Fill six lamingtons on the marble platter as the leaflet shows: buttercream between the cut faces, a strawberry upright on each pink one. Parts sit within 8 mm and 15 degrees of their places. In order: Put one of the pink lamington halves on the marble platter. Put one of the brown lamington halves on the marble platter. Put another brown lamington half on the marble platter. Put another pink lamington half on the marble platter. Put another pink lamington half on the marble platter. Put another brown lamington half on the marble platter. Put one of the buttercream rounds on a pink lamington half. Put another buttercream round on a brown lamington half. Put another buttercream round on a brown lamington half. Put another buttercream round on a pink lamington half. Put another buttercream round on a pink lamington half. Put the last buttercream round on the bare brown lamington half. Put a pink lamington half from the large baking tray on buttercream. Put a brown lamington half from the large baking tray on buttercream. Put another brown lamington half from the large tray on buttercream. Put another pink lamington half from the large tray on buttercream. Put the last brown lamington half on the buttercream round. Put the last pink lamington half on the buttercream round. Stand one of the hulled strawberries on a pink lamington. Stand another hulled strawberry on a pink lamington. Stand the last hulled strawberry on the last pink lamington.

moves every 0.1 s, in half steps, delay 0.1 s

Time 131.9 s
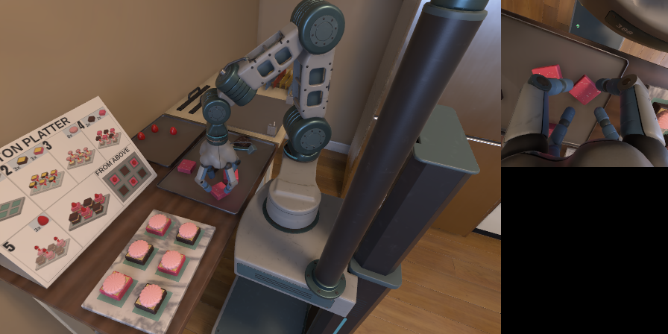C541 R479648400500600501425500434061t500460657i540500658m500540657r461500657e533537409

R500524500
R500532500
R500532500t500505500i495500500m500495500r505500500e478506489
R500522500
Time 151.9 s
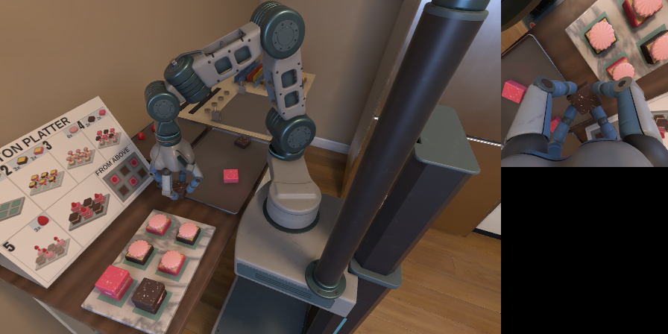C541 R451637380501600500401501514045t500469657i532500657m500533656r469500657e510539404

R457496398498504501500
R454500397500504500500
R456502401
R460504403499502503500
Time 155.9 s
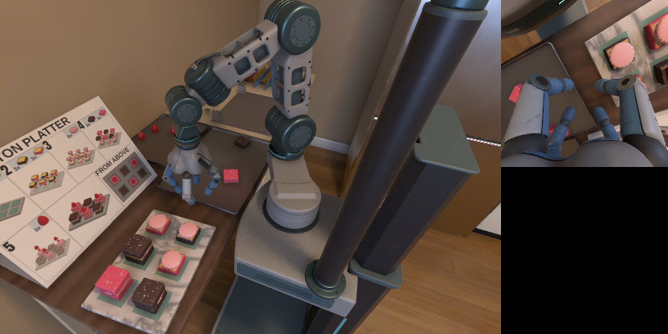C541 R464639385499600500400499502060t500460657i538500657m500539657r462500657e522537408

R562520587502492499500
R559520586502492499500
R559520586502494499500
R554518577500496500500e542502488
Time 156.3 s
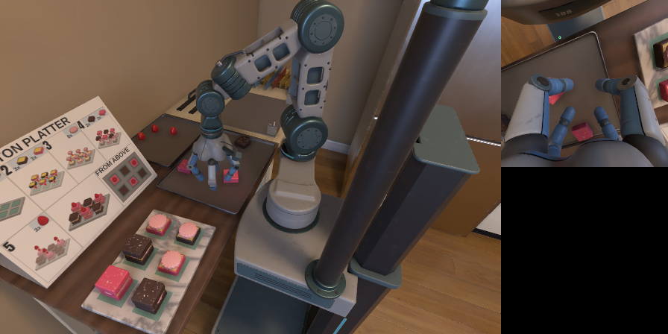C541 R477644403500600500400500495060t500460658i539500657m500539658r461500657e535536410

R548516565500496500500e531502485
R532512542e517502493
R514506522
R503502510
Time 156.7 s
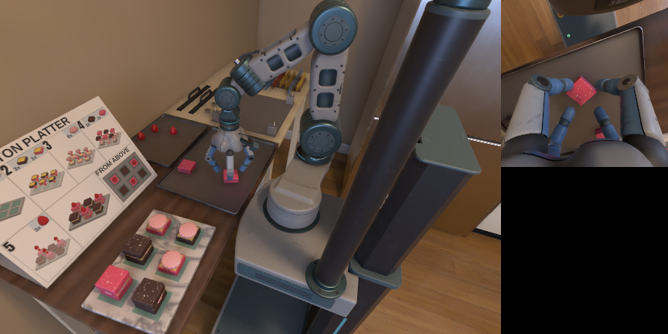C541 R487647417500600500400500492060t500460658i539500657m500539658r461500657e542536408

hold
hold
hold
hold
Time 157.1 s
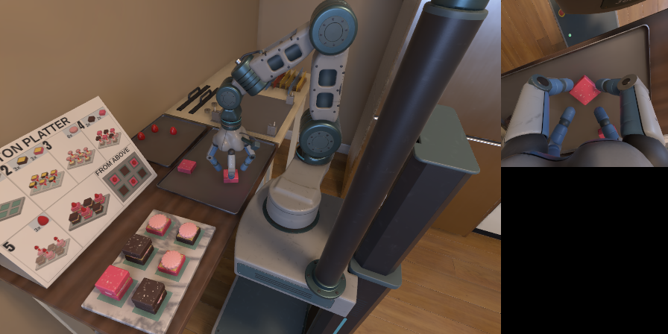C541 R487647418500600500400500493060t500460658i539500657m500539658r461500657e542536408

R498514501
R497528499
R497534499e474508498
R500532500t500506500i495500500m500495500r505500500
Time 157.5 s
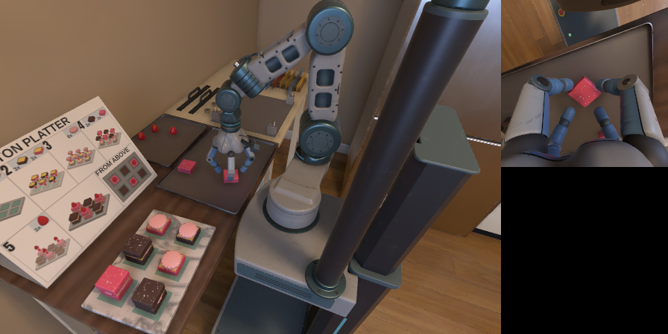C541 R487650418500600500400500493060t500460658i539500657m500539658r461500657e539537409

R502522499
R500512500t500506500i495500500m500495500r505500500
Rt500506500i495500500m500495500r505500500
Rt500506500i495500500m500495500r505500500
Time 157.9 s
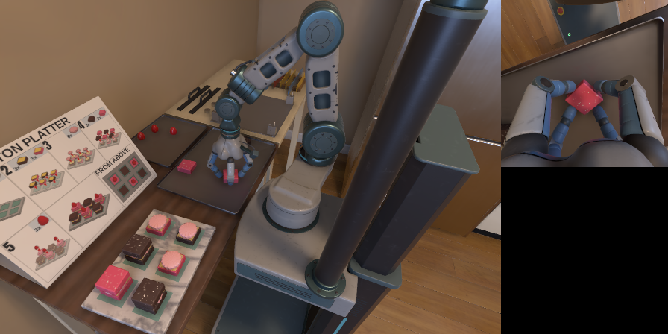C541 R487655418500600500400500493050t500466658i535500657m500535657r465500657e536538409

Rt500501500i495500500m500499500r501500500
Rt500503498i496500498m500495498r504500498
Rt500506497i492500497m500491497r509500497
R500494500t500508497i491500496m500489496r511500496
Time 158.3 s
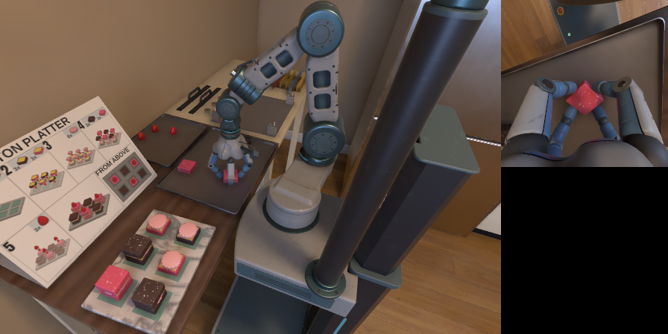C541 R487655418500600500400500493046t500468658i532500658m500534658r467500657e536538409

R500484500t500507498r510500497
R495470491t500506498m500491497
R490456474500502500500
R480454447500506500500
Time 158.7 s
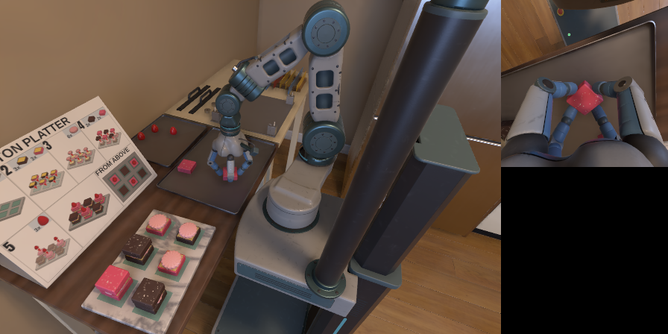C541 R486651416500600500400500493044t500470657i532500657m500532657r468500657e538537408

R467460420500508500500
R460470403499510498500
R459474397499512498500
R460478396500514500500e453500506
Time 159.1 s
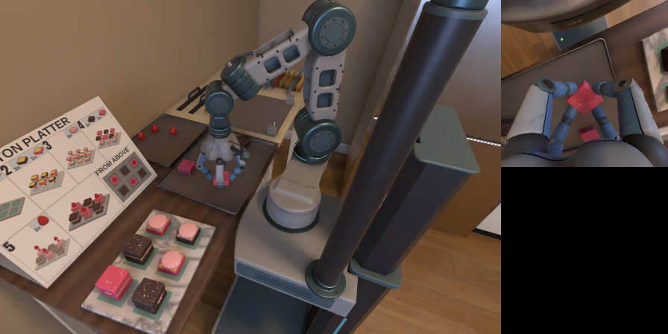C541 R480643399500600500400500500043t500470657i531500657m500532657r468500657e539537407

R460480396500516500500e439498509
R459484397500516500500e427500504
R458486395498516501500e420500492
R459488394498516501500
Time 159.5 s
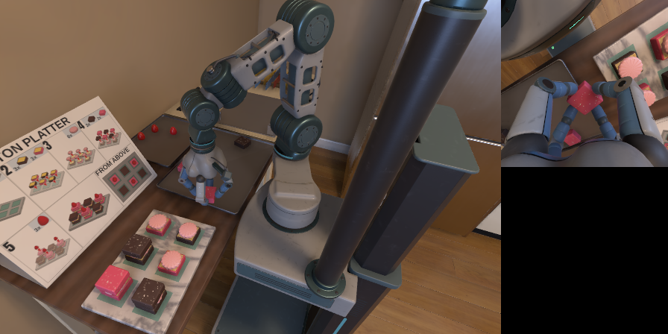C541 R471639378500600501401500511043t500470657i531500657m500532657r468500657e527536408

R458490395498516501500
R459492394498516501500
R459494394498514501500
R460498399498512501500
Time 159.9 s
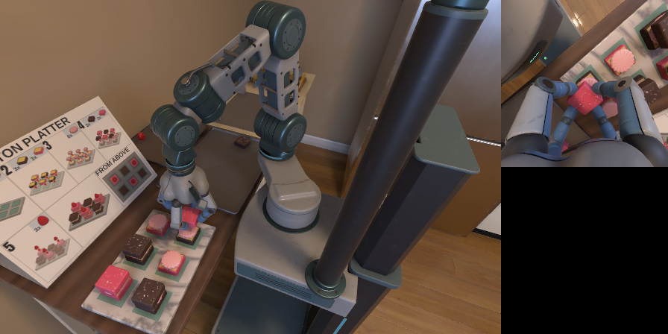C541 R463637355500600501403500523043t500470657i531500657m500532657r468500657e511538400

R462504402498510501500
R470506421498508501500
R481506449
R491504475498502501500
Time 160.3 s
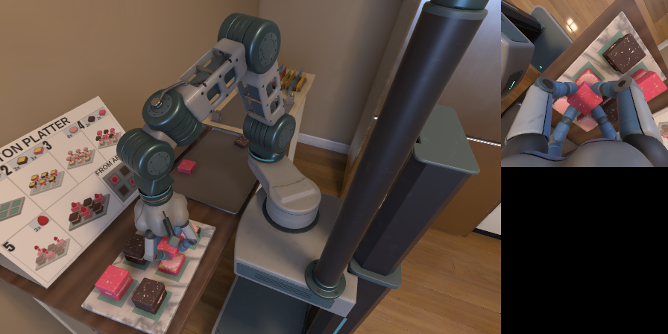C541 R456637337500600501404500529043t500470657i531500657m500532657r468500657e498541388

hold
hold
hold
R503512501498502501500
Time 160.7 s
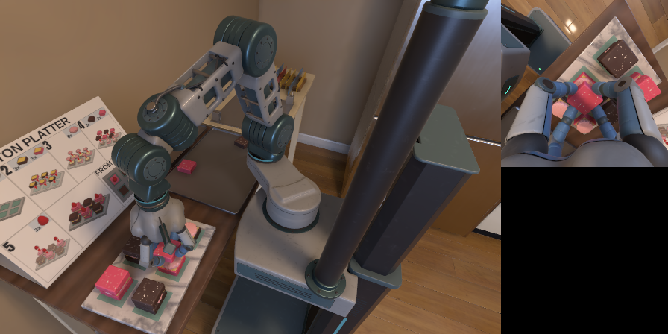C541 R455638335500600500405500530043t500470657i531500657m500532657r468500657e496542385

R503524501
R503530501500502500500
R502530499t500504499i494500499m500493498r507500498
R500522500t500501499i498500499m500498499r502500499
